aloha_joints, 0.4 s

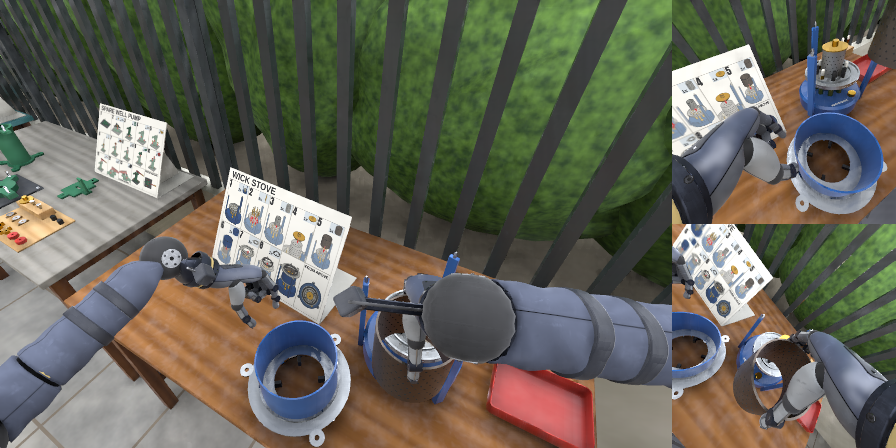R joints 76 23 -81 129 44 -102 89, 420 -8 329, 0 0 -100, 99 13 0, 96, tips 15 -19 120, 21 113 120, 4 112 122, -12 109 121, -28 106 102. L joints 7 49 -8 101 80 -66 -7, 472 280 189, -19 -39 -90, -90 43 1, 28, tips 15 -17 125, 15 -77 126, 6 -43 75, -10 -40 66, -21 -39 59. Torso joints 781. Base. Head 16 40. Camera 132 24 762, 73 22 -65, 28 -96 0
[0.130, 0.855, -0.146, 1.768, 1.395, -1.156, -0.118, 0.29, 0.015, -0.017, 0.125, 0.015, -0.077, 0.126, 0.006, -0.043, 0.075, -0.010, -0.040, 0.066, -0.021, -0.039, 0.059, 1.332, 0.407, -1.420, 2.253, 0.771, -1.785, 1.554, 1.00, 0.015, -0.019, 0.120, 0.021, 0.113, 0.120, 0.004, 0.112, 0.122, -0.012, 0.109, 0.121, -0.028, 0.106, 0.102, 0.781, 0.000, 0.000, 0.000, 0.286, 0.702]

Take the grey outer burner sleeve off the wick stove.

[0.129, 0.854, -0.146, 1.768, 1.394, -1.154, -0.119, 0.29, 0.015, -0.017, 0.125, 0.015, -0.076, 0.126, 0.006, -0.043, 0.075, -0.010, -0.040, 0.066, -0.021, -0.039, 0.060, 1.188, 0.379, -1.631, 2.296, 0.529, -1.768, 1.687, 1.00, 0.012, -0.002, 0.124, 0.021, 0.100, 0.124, 0.004, 0.103, 0.123, -0.011, 0.102, 0.123, -0.028, 0.106, 0.102, 0.782, 0.000, 0.000, 0.000, 0.286, 0.702]
